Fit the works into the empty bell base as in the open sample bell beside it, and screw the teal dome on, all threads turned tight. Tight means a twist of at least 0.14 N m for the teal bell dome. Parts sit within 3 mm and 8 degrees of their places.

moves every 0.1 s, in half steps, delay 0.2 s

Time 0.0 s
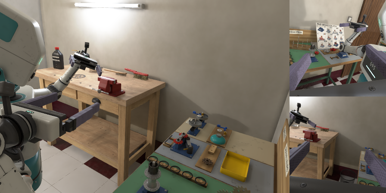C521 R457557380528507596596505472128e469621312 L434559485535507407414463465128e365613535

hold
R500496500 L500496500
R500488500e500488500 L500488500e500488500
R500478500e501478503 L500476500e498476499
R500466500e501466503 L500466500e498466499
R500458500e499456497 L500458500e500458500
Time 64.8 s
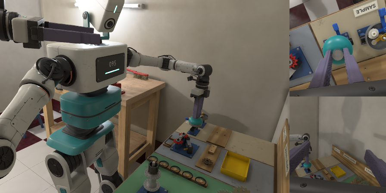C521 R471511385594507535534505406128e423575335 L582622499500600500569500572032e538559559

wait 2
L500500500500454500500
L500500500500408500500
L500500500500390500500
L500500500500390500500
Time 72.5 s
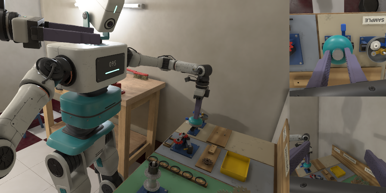C521 R471511385594507535534505406128e423575335 L582622499500600500533500595032e538560559

L500500500500392500500
L500500500500392500500
L500500500500394500500
L500500500500394500500
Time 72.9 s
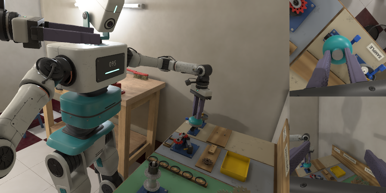C521 R471511385594507535534505406128e423575335 L582622499500600500454500589032e538561559

L500500500501392498500
L500500500501392498500e499498502
L500500500500392500500
L502500501498392499500
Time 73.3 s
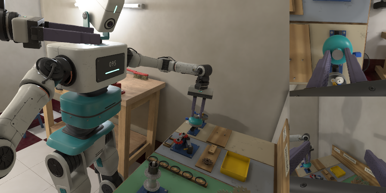C521 R471511385594507535534505406128e423575335 L582622499500600501404500528032e538562559

L500500500498400499468
L500500500500436500500
L500500500500474500500
hold
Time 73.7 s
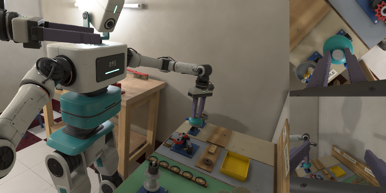C521 R471511385594507535534505406128e423575335 L582622499500600500411500455032e538562559

L500500500500498500500
hold
hold
hold
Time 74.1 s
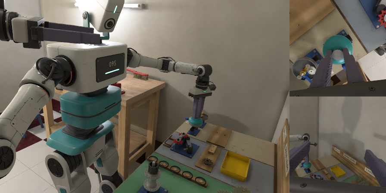C521 R471511385594507535534505406128e423575335 L582622499500600500414500449025e538563559

hold
L500500500500548500500
L500500500500594500500
L500500500500610500500
L500500500500610500500
L500500500500610500500
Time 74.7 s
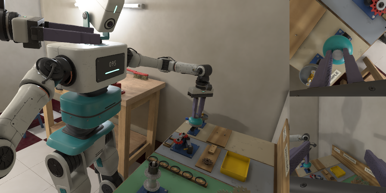C521 R471511385594507535534505406128e423575335 L582622499500600500402500482025e538562559

L500500500500610500500
L500500500500612500500
L500500500500612500500
L500500500500610500500
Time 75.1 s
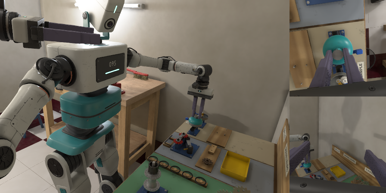C521 R471511385594507535534505406128e423575335 L582622499500600500420500560025e538561559

L500500500500610500500
L500500500500612500500
L500500500500606500500
L499500502500572500500
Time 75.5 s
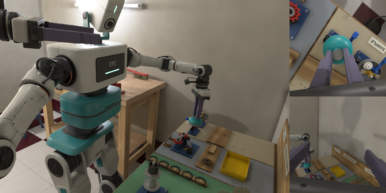C521 R471511385594507535534505406128e423575335 L582622499500600500490500600025e538561559

L500500500500534500500
L500500500501512498500
hold
L500500500500502500500
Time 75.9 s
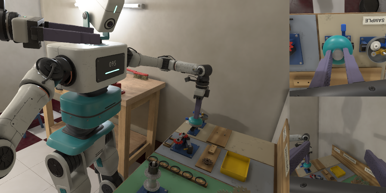C521 R471511385594507535534505406128e423575335 L582622499500600500543500590025e538560559

hold
hold
L500500500500524500500
L500500500500544500500
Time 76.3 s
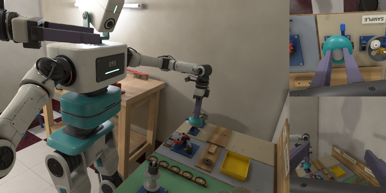C521 R471511385594507535534505406128e423575335 L582622499500600500544500590025e538560559

L500500500500532500500
L500500500500512500500
hold
hold
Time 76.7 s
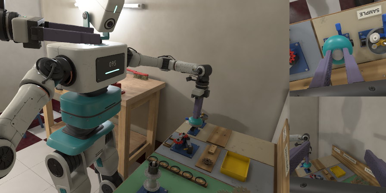C521 R471511385594507535534505406128e423575335 L582622499500600500561500579025e538560559

L500500500500500500520
hold
hold
hold
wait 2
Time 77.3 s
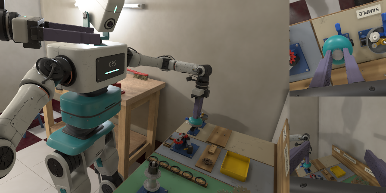C521 R471511385594507535534505406128e423575335 L582622499500600500562500579037e538560559

L500496500500500500505
L499474502e501486503
L497450503500500500510e504478500
L491430505e504474501
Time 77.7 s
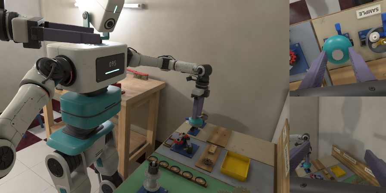C521 R471511385594507535534505406128e423575335 L582621499500600500562500578050e538560559

L486420507500500500507
L483422510
L482430512502500501503
L485446511
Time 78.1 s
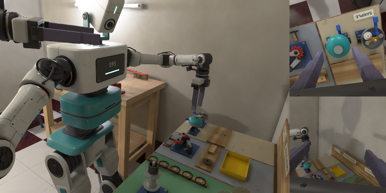C521 R471511385594507535534505406128e423575334 L580605500501600500562500578067e538555560

L486462507
L492480503
hold
hold
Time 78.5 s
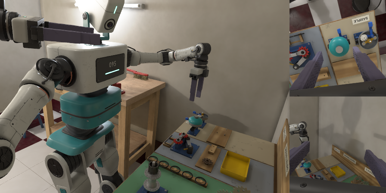C521 R471511385594507535534505406128e423575334 L577594502500600501562499579070e538551561

hold
hold
hold
hold
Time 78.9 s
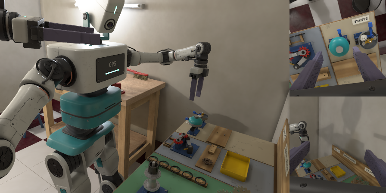C521 R471511385594507535534505406128e423575334 L577594502500600501562499579070e538551561

hold
hold
hold
hold
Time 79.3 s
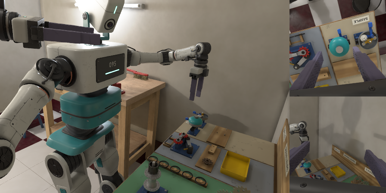C521 R471511385594507535534505406128e423575334 L577594502500600501562499579070e538551561

hold
hold
hold
hold
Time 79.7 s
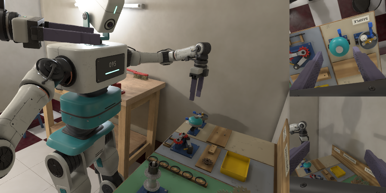C521 R471511385594507535534505406128e423575334 L577594502500600501562499579070e538551561

done
